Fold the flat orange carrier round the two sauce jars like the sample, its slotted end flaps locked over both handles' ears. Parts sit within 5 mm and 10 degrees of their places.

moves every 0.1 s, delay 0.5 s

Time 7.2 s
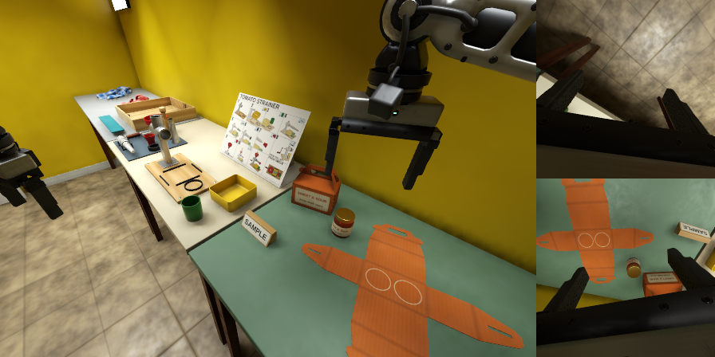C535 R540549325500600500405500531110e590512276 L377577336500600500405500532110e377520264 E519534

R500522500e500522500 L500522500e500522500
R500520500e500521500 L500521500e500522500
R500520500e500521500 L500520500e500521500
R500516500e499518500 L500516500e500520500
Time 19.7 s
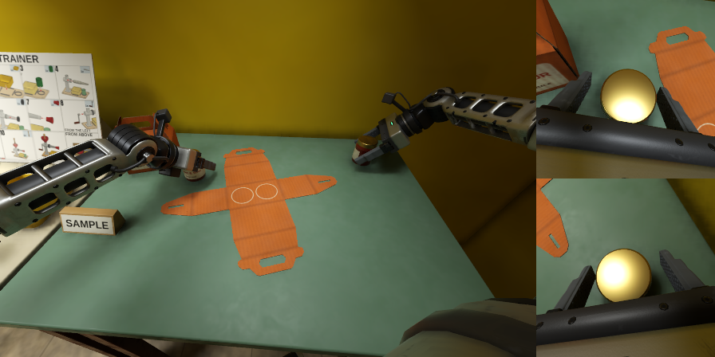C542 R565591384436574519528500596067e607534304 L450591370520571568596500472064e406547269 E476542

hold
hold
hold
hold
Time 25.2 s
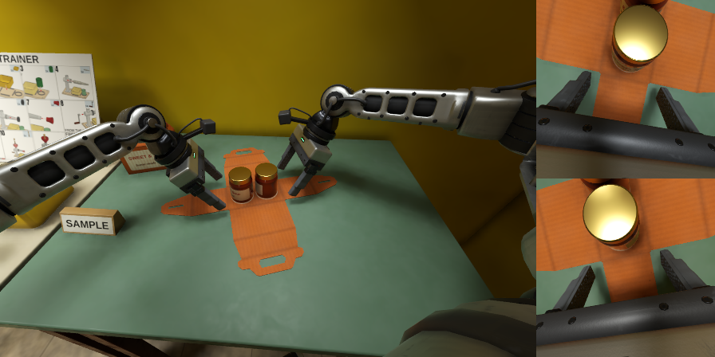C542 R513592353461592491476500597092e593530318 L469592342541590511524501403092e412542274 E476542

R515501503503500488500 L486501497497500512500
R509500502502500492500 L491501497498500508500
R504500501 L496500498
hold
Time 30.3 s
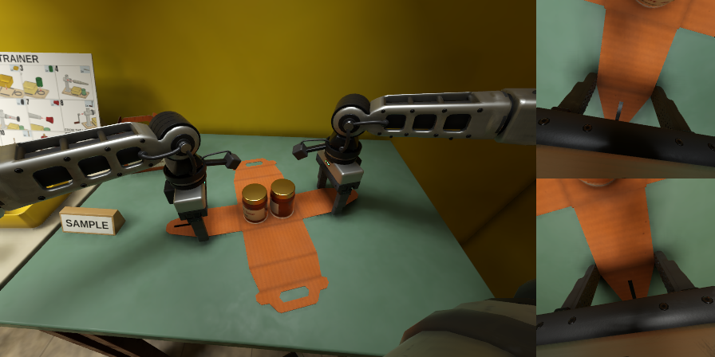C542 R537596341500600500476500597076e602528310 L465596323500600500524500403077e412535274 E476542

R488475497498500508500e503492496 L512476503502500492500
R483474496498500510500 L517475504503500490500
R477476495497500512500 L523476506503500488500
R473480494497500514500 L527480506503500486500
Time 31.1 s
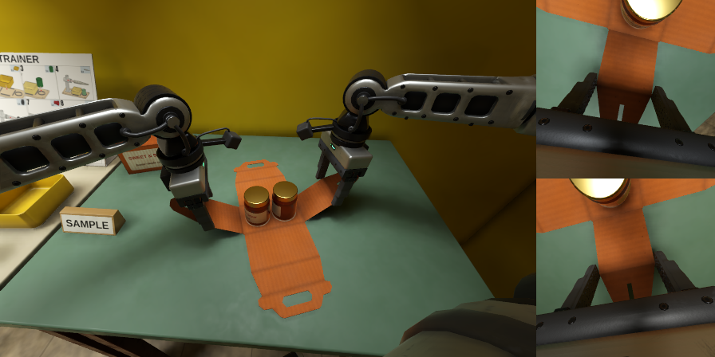C542 R533584339488599497476500597077e604526308 L470584323512599503524500403077e410532274 E476542

R491501498 L509502502501500496500
R496502499499500502500
hold
hold
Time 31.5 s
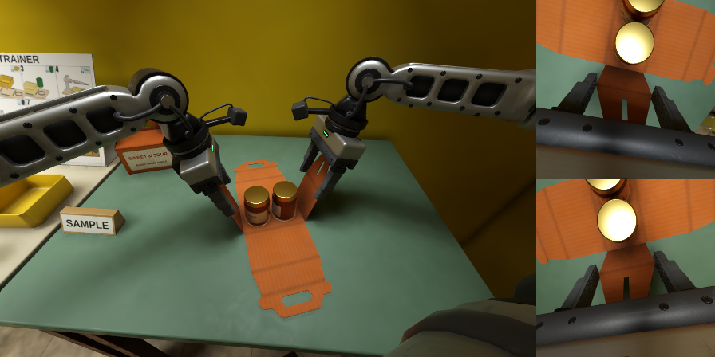C542 R521577336467594492476500597077e604526308 L483577326533594508524500403077e411534274 E476542

hold
R499494505500499499500 L501494496500500501500
R497489511501499498487 L502489489500500502487
R493485521502500496500 L507485479499500504500
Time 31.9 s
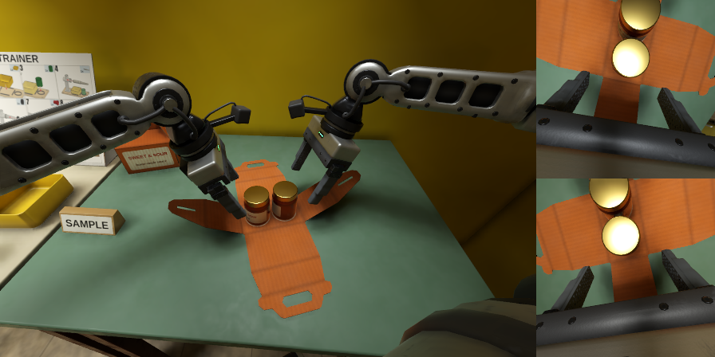C542 R518578335464593491476500597096e603526309 L485577327536593509524500403096e411535274 E476542

R488486529502500493474 L512487470498500507467
R482492538502500491500e462484527 L518492463498500509500
R478499542502500490481 L521500458497500510482
R476507543502500490500 L524507457497500510500
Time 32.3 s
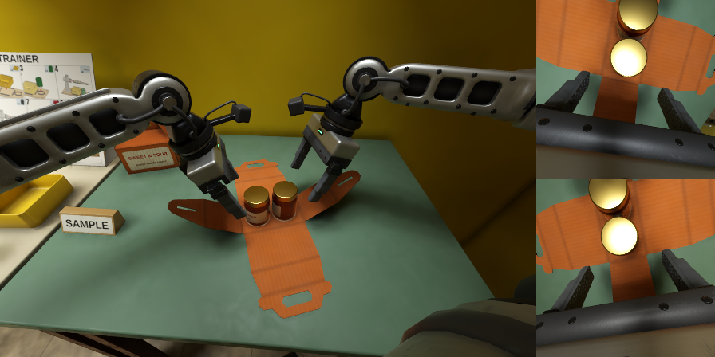C542 R518575337465593491476500597085e602525310 L485575325535593509524501403092e411533274 E476542

R475513542503500490492 L525512458497500510491e525490511
R475519540503500491500 L525519461497500509500e527494511
R475524537503500491493 L525524463498500508494
R476528535503500491500 L524527465498500508500
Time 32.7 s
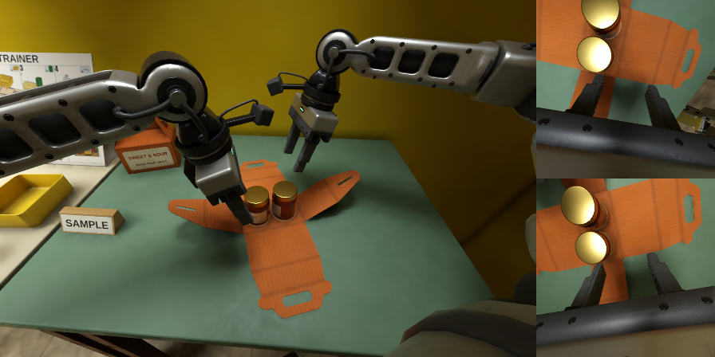C542 R511571352477597494476500597040e587519320 L492571310523597506524500403040e415527276 E476542

R478528533503500492500 L523526467498500508497
R483527526502500494500 L518525474498500506500
R488526518502500496500 L513523483498500504500
R494520509 L506518492
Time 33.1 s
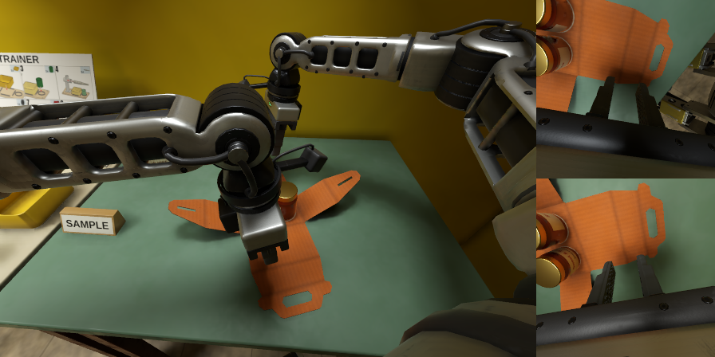C542 R500579369490599497476501597025e564520329 L503579293510599503524500403025e426525281 E476542

R498513503501500500497 L502512497
R500506501
L500501500
hold
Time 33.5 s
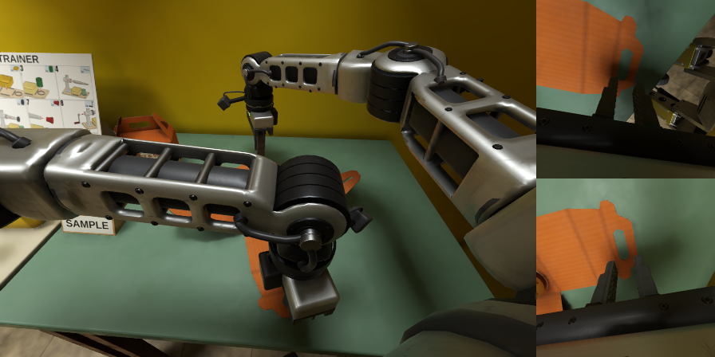C542 R492590380500600499476501597025e544526331 L511590282500600500524500403022e439528284 E476542

hold
hold
hold
R500502500 L501502500
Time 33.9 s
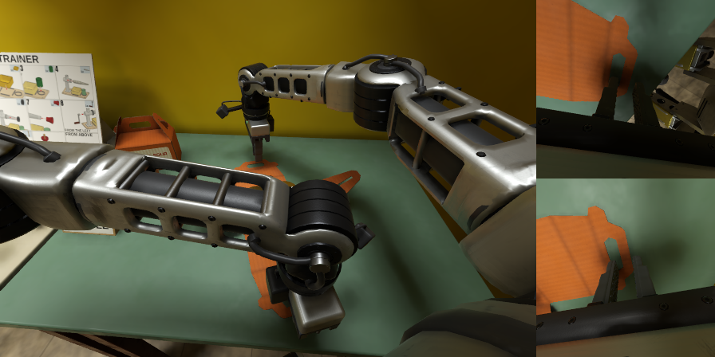C542 R492593381500600500476500597022e543528331 L511593281500600500524500403022e440530284 E476542

R500504500 L501505500
R500508501500500499500 L501507500
R500509501 L501509500
R500509500 L501509500
R500507500 L501507500
R500505500 L500504500
L500502500501500500500
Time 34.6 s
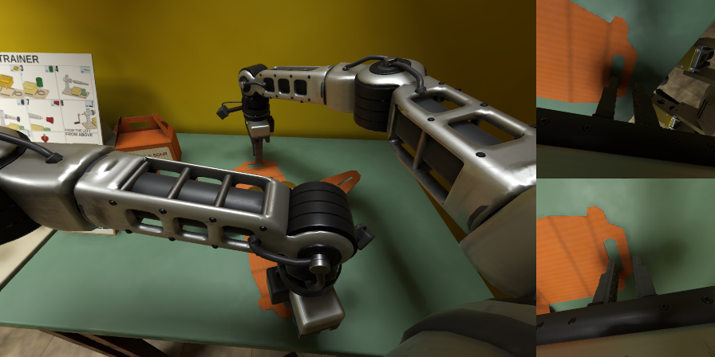C542 R492594381499600500476500597022e543528331 L512594281500600500524500403022e440530284 E476542

hold
hold
R500501500500500500496 L500502500500500500495
hold
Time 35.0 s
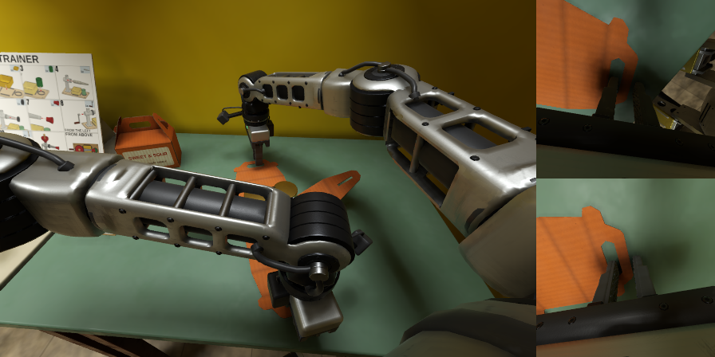C542 R492598381500600500476500597022e542530330 L512597281500600500524500403022e441532284 E476542

hold
hold
R500501500500500500497 L499501501500500500497
hold
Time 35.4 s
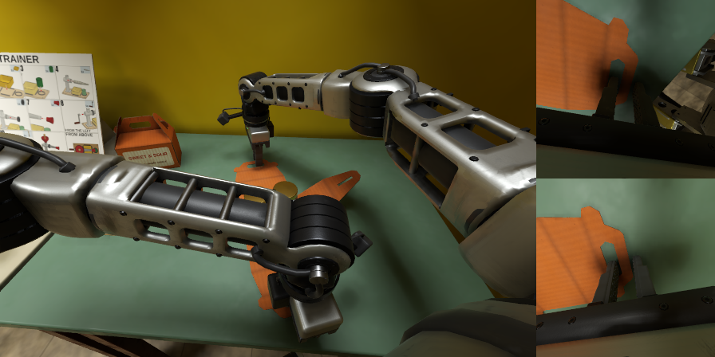C542 R492598381500600500476500597021e542531331 L512598281500600500524500403022e441532284 E476542

hold
R500501501500500500496 L499501501500500500496
hold
hold
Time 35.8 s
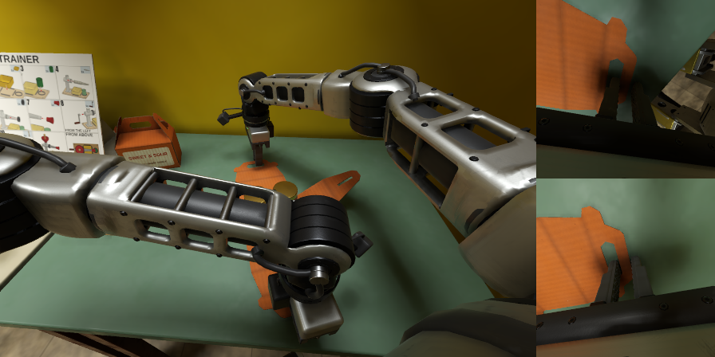C542 R492598381500600500476500597017e542531331 L512598281500600500524500403018e441532284 E476542

hold
R500499501501500503497 L500499500499500498497
R500496501503500506497 L500495500497500494497
R500490500505499511506 L500489501494499489506
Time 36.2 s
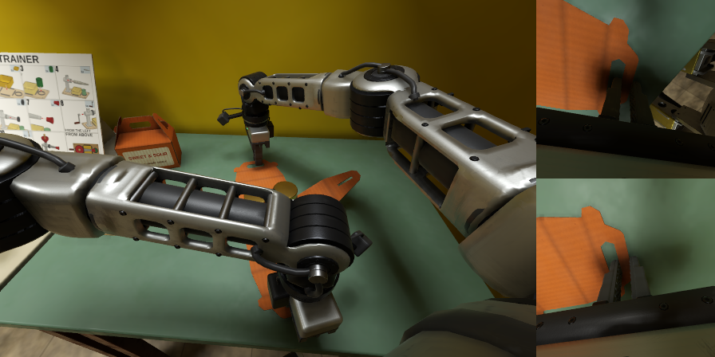C542 R492598381500600500476500597013e542531331 L512598281500600500524500403014e440532284 E476542

R499485500507498516500 L500484502491498485500
R500483499508498519500 L500482503489498483500
R500483498508498519500 L500481503489497483500
R500482496509497519500 L500481504489496483500
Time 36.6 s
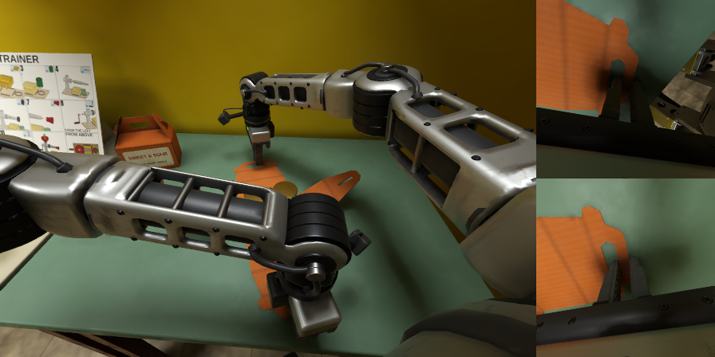C542 R492598381498600501476499597013e543530331 L512597281502600499524498403014e440532284 E476542

R500482496509495519500 L500481505489496483500
R501482495509494519500 L499481506488495483500
R502483494510494518500 L498481507488494484500
R502483493510494517500 L498481508487494484500
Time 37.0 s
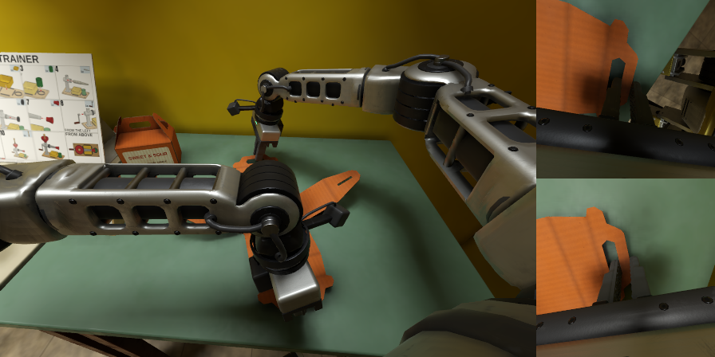C542 R492591380472595513476480595014e564528330 L512590282527595484524477406014e426538281 E476542

R502483493510493517500 L498481510487493485500
R503483492510492517500 L497481512487492485500
R503483490510491517500 L497481513487491486500
R503483488510490516500 L497481514487491487500
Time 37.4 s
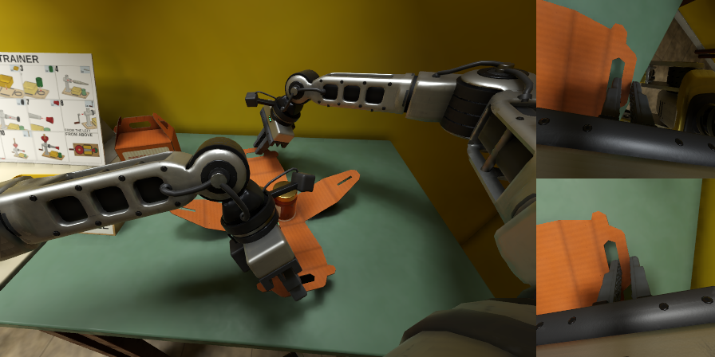C542 R492584378449583521477463590014e577530326 L511582284548583472522458412014e418543277 E476542

R504483487511490515500 L496482516486491487500
R505483486512489514500 L495483518485491488500
R505483485512489513500 L495483520484492490500
R505484483514489512500 L495484522483493491500
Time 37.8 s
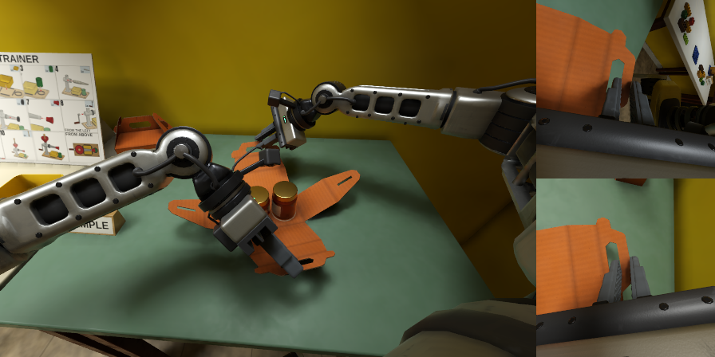C542 R493576375426561526480442579014e592535318 L510573289570562463519435426014e412553271 E476542

R505484482515490512500 L495486523482494492500
R505486480515491510500 L495488523482495494500
R505487481515492508500 L495489523483497495500
R504490484512494506500 L496492518487499496500
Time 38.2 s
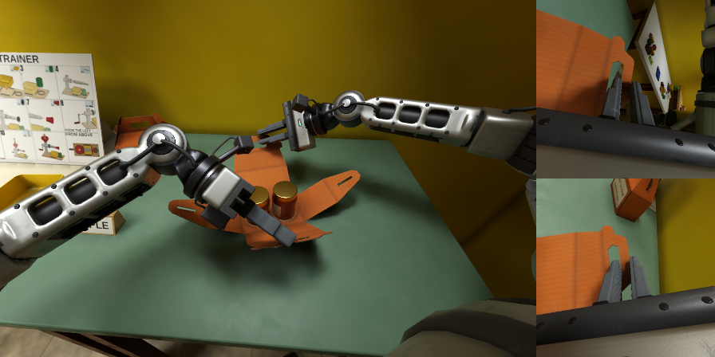C542 R495570370413542524483428567013e598538313 L508566296582542462514420442014e411557269 E476542

R503493489509496504511 L498495512492499498511
L499498505496499499500
hold
L500500500500500500500
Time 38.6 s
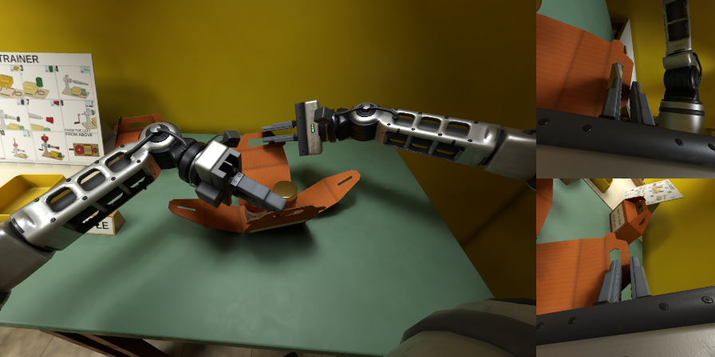C542 R497563361404521518489412546013e605544305 L505560307589520459507405470014e416560270 E476542

L500500500501500500500
R503502501498500499500 L497502499505500501500
R507503504495501497496 L493504497509500502508
R512505508490502495500 L488505494516500503500
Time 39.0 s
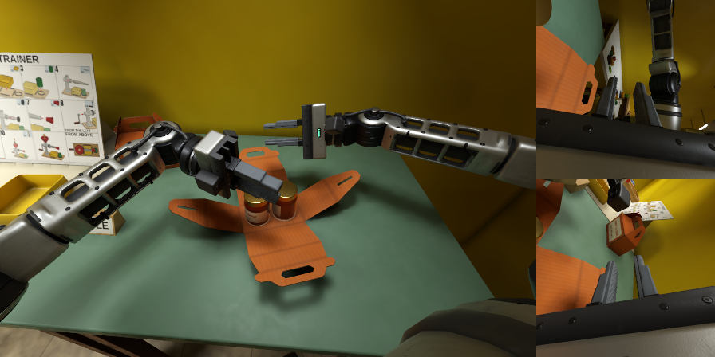C542 R498561358403517516491408538024e607545303 L505558310590515458505403477025e418560272 E476542

R515508511486502493496 L483507492523499504511
R518509512484502493500 L480508491527499505500
R519510513483502492496 L479508491529499506507
R520510513483502492500 L480508491529500506500
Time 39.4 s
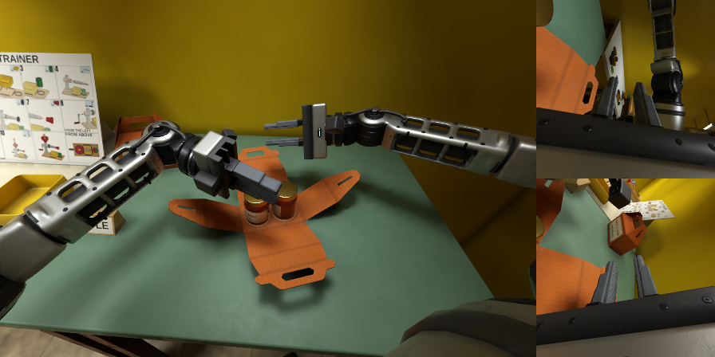C542 R499561359403519516489410541021e607544303 L503559309589519459507405471029e417559271 E476542

R519511512483503492497 L480509492529500506512
R516513511483503492500 L482512493529500506500
R512516511483502492497e492498509 L485514494529499505517
R508520510483502492500 L490517495528499505500
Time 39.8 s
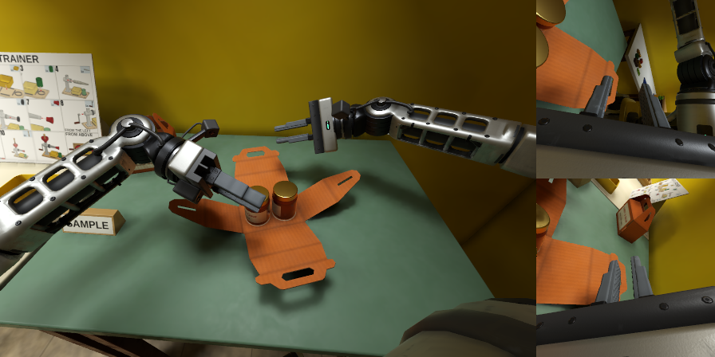C542 R507565364406532513482423561013e607541304 L496562306588538471514423438047e406557264 E476542

R505523509483503492497 L493520496528500506517
R504525508483503492500 L495522497529500506500
R503525507483502492500 L496522497529499505514
R502525507483502492500 L496522497528499505500
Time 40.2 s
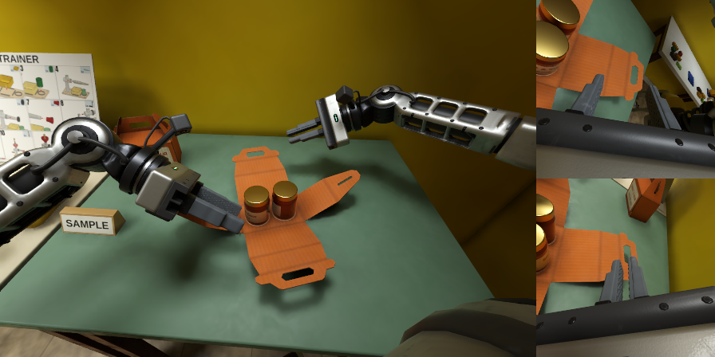C542 R513569368410544508477440576003e605540306 L489566303584553489519452414073e398557258 E476542

R501525507484503492500 L497521497528499506504
R500524507484503492500 L499520498527500506500
R499522505485502492500 L500518498525500505500
R498517504489501494500 L500513498520500503500
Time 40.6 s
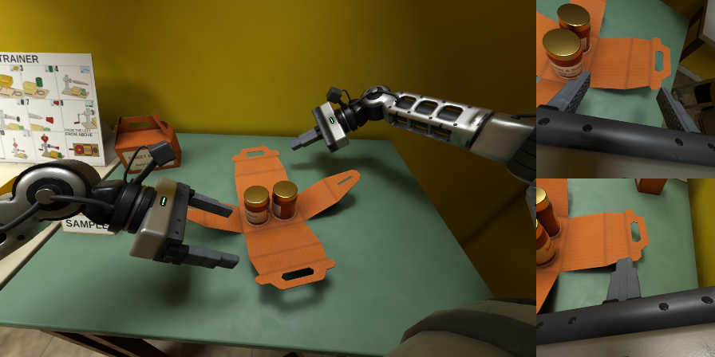C542 R515580372417556496474467591000e598542313 L486576301579559518523500403107e390560244 E476542

R498510502493501497500 L501508499513499502500
R499505501497501498500 L501504500506499502500
L500502500502500501500
R500500501500500500500
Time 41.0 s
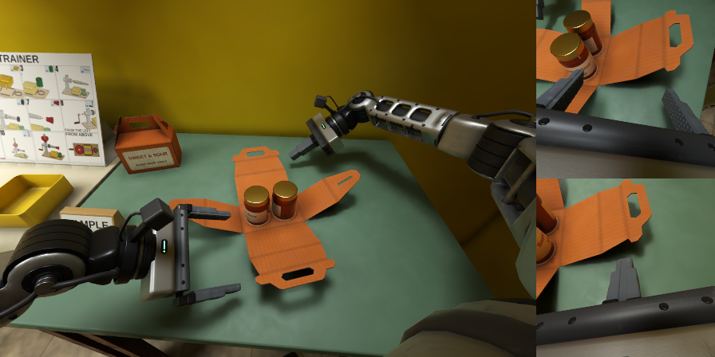C542 R515591375424563485475493597000e588545319 L485584300574553541521539410110e388566234 E476542

hold
hold
R497502500 L502500501
R492503500 L505500502
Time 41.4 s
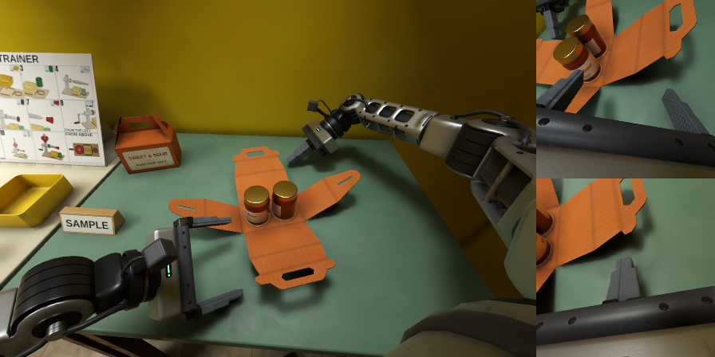C542 R515594376426565481476500597000e584545321 L485586300572549548521551416110e388569230 E476542

R484504498 L508500503
R477502496 L511500503
R477501496 L513500503
R483499497 L514500504
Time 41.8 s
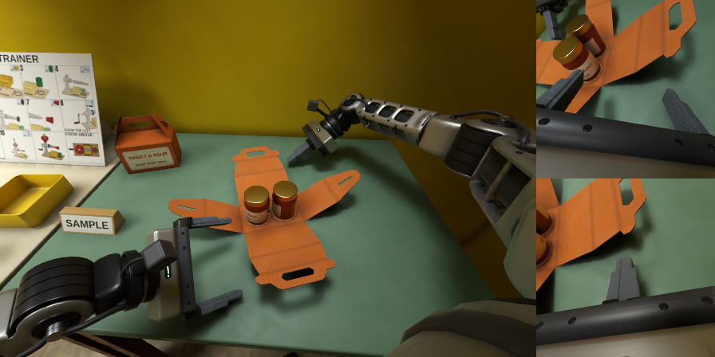C542 R515594376426565481476500597000e584546321 L485587300573549548521551416110e388569230 E476542

R491495496 L514500504499500500500
R498490494 L513498504e509503513
R503483491 L510493505501499501500e507500514
R504477487e518487493 L507485508502499502500e507498515
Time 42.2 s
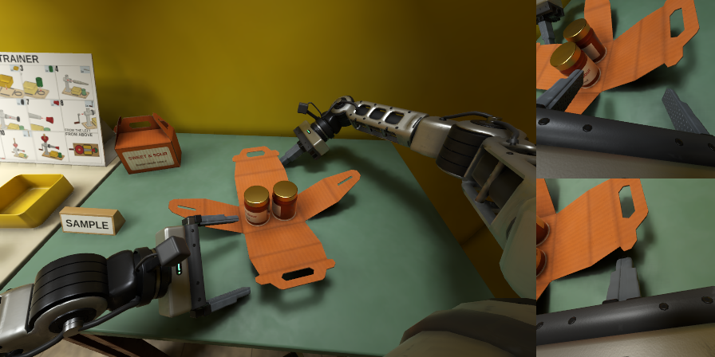C542 R506595375426565481476500597000e581547322 L490587301573549548521551416110e392572234 E476542

R505474483e521485491 L503475511504498503500e506493519
R505474479 L500468515505497505500
R506477475 L497465518506496507500
R506480473 L496464521506496508500
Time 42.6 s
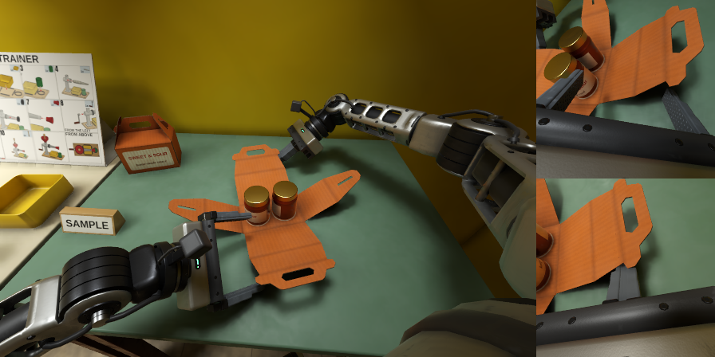C542 R504592373426565481476500597000e582546322 L495586302573550547521550416110e395573238 E476542

R507484471 L495466524505496508500
R507488470 L495470528503496506500
R508492469 L495476531501497503500
R507495471 L495484532499498501500
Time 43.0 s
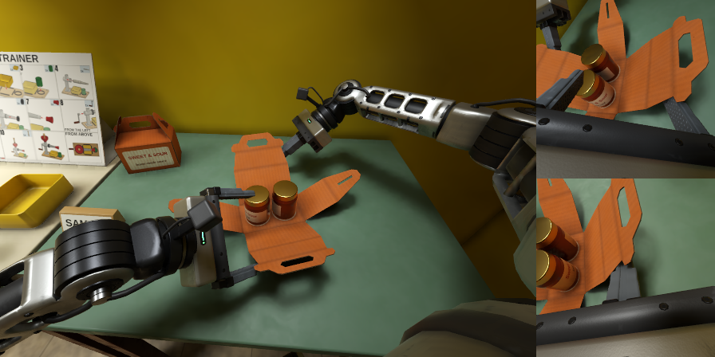C542 R506581365426565482476500597000e590540319 L496575308568551553520556420110e397570246 E476542

R505498477 L495492528494499499500
R503499485 L497499521487500498500
R502500493 L498504513482500496500
L498506508479500494500
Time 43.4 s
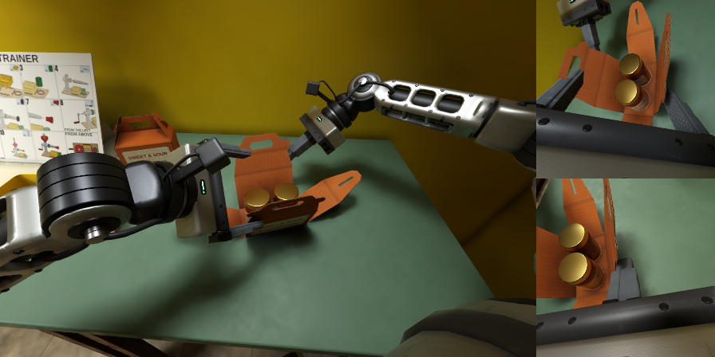C542 R509575352426565482476500597000e600537312 L494561319559554560519563424110e400561257 E476542

L499508505477500494500
R500500500 L499508504477500495500
L500507502478500495500
L500507500480500495495
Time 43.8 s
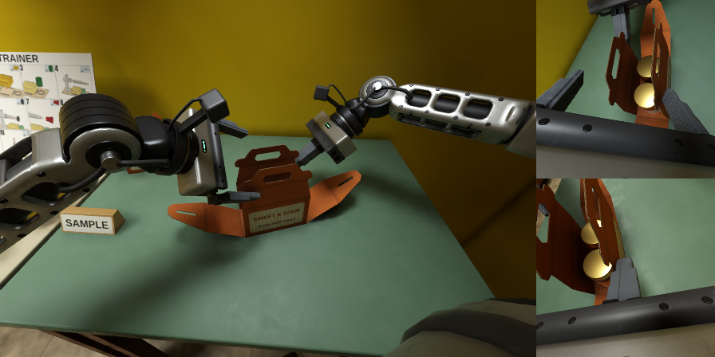C542 R512574344426564481476500597000e606535306 L492559330560562550521548415110e404554265 E476542

L500505498485500497500
L501503495491500498481
L501501494496499499500
L501501495499499500460
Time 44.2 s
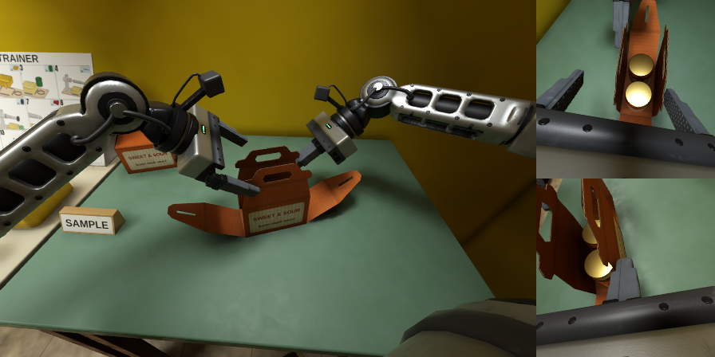C542 R512574344426564481476500597000e606535306 L491562331565569530523520405110e407553268 E476542

L500501497500500500460
L500500499500500500483
hold
hold
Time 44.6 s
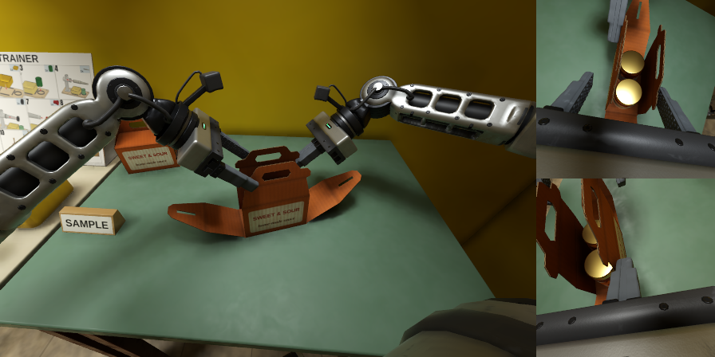C542 R512574344426564481476500597000e606535306 L492564330569571517524500403086e411552270 E476542

hold
hold
hold
R504500503 L501500497500499500492
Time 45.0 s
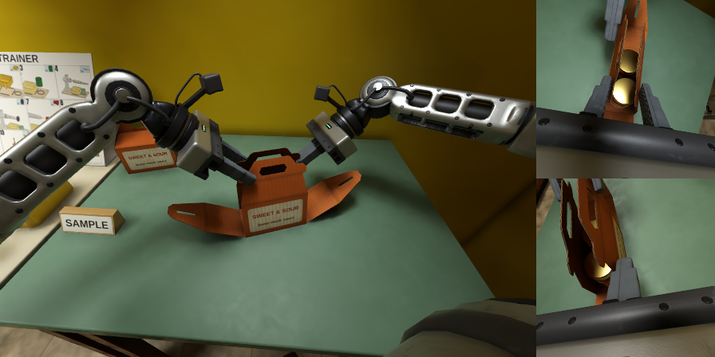C542 R512574344426564481476500597000e606535306 L492564329569571517525499403040e410553270 E476542

R509499507 L501500494500498500500
R516498512 L500501494500498500492
R521499515501500499500 L500501496
R526502515501500496500 L500501498500499500492
R530504512501500493500 L500501499
R532506509502500491500 L500501499500500500493
R534508507503499489500 L500502499
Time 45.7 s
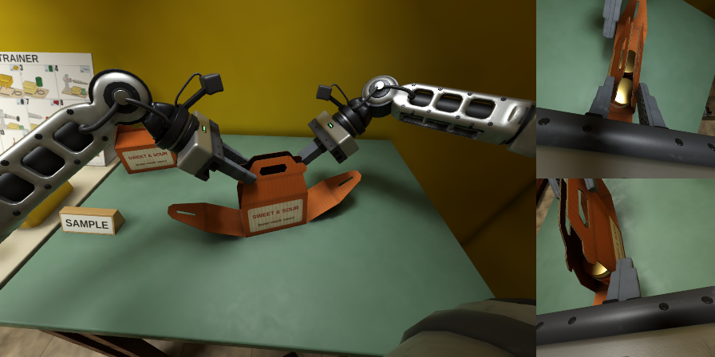C542 R514574346426564481476500597000e606535305 L492564327568571518526499404024e409553269 E476542

R534509506503499488500 L501502500500500500496
R534509504503499488500
R533510499503499490500 L501501500500500500497
R531511494502499491500
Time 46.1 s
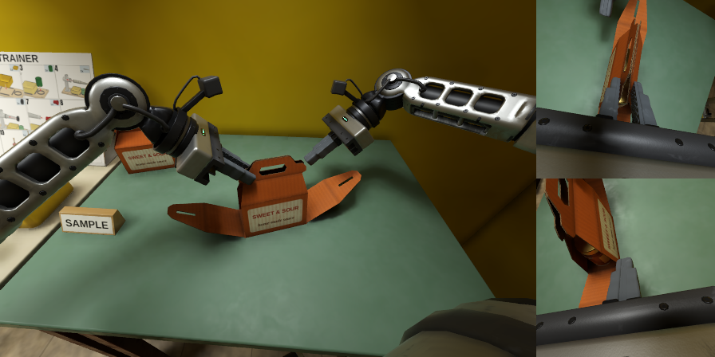C542 R526574352430570482476500597000e608534303 L492564327568571519527499404012e408553268 E476542

R527511488502499493500 L500500500
R521510484501500495500
R515507482501500497500 L500501500
R509505483 L500503500
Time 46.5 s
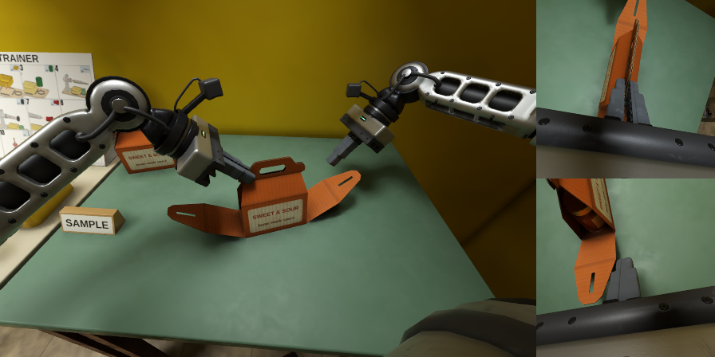C542 R540578354443581485474500597000e611533300 L492565327568571519527499404003e409554268 E476542

R505503487 L500505500
R502502492 L500508500
R501501496 L500511500
L500514500
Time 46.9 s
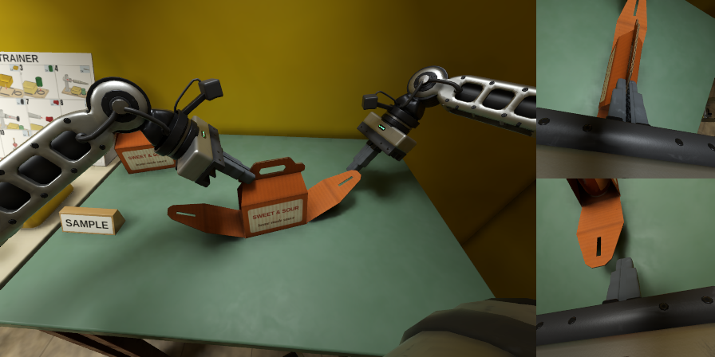C542 R551583348451586487474500596000e615531293 L492565327568571519527499404003e408554268 E476542

L500515500
L500512500
hold
hold
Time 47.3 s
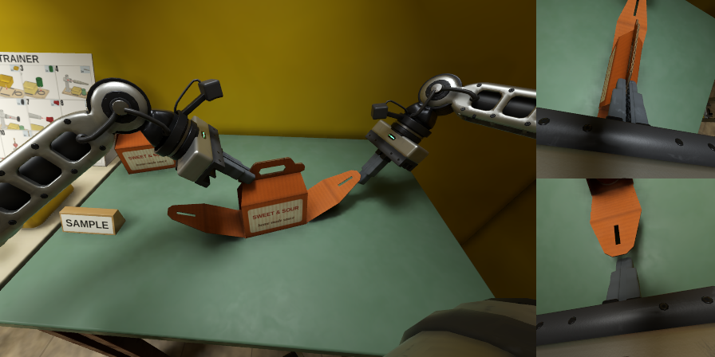C542 R553584344451586487474499596000e617530290 L492565327568570520527500404003e408554268 E476542

hold
R498496501500499499500
R495490500
R489482499 L500503499
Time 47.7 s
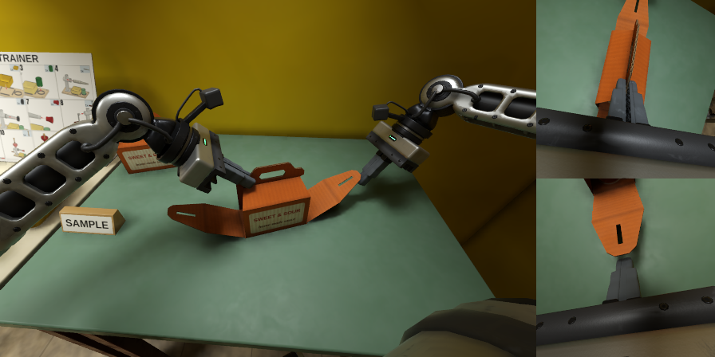C542 R553584343451586487473500596000e617530289 L492568327569570519527500404003e408556267 E476542

R484476497500499500500 L501503498
R478474495
R475475494
R472477492
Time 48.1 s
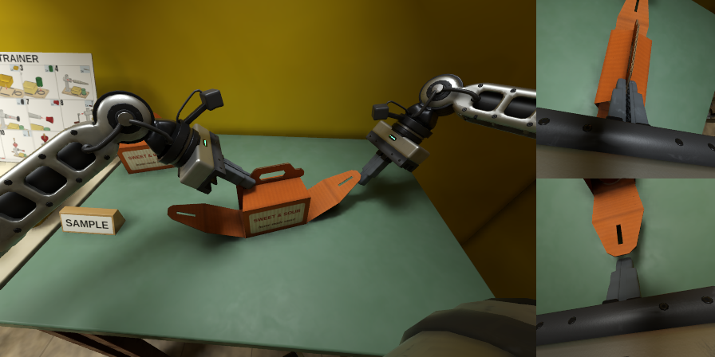C542 R552582343452587487473500596000e617530290 L492568327569570519527500404003e408556267 E476542

R470480492
R468484491
R467487491e488498518
R469491491e488497516 Le501498501
